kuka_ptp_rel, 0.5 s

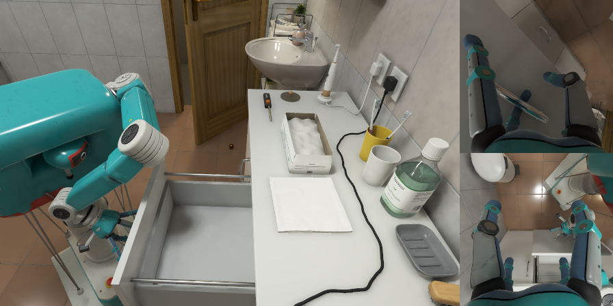R joints 123 72 -68 113 130 -105 -14, 349 -204 1027, 0 0 -100, 0 100 0, 126, tips 0 -73 123, 72 0 123, 0 72 123, -72 0 123. L joints 108 4 -107 108 -103 99 -6, 353 63 671, 49 50 -71, -49 -51 -71, 32, tips 0 24 123, 92 0 112, 0 -21 122, -95 0 110. Torso joints 248. Camera 883 -46 1402, -55 53 -64, 68 73 2

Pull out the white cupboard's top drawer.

R: PTP_REL {A1 0.01, A2 0.04, A3 0.02, A4 0.05, A5 0.02, A6 0.01, A7 0.01}
L: PTP_REL {A1 3.23, A2 0.85, A3 1.25, A4 1.66, A5 2.80, A6 -0.38, A7 0.02}
L: GRIP(29.8)
L: SET_middle({middle_x 0.0, middle_y -3.0, middle_z 1.2})
